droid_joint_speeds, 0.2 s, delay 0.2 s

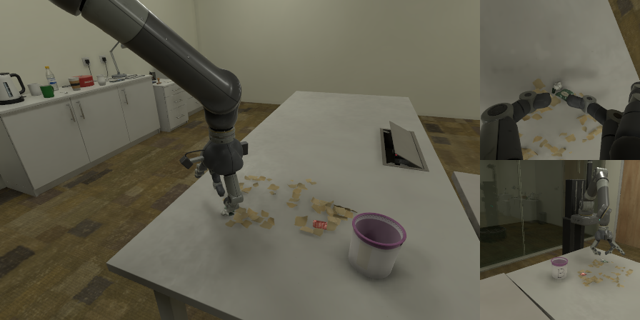R joints 30 45 -12 89 1 56 -115, 549 -368 49, 4 5 -100, 65 76 7, 25, tips 0 -27 158, 30 125 157, 0 21 159, -30 125 157. Torso joints 677. Camera 45 -650 449, 81 38 -45, 40 -91 -3

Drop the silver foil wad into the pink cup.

[0.02, 0.04, 0.02, 0.03, 0.04, -0.09, 0.01, 0.84, 0.000, 0.000, 0.000, 0.000, 0.000, 0.000, 0.000, 0.000, 0.000, 0.000, 0.000, 0.000, 0.000]
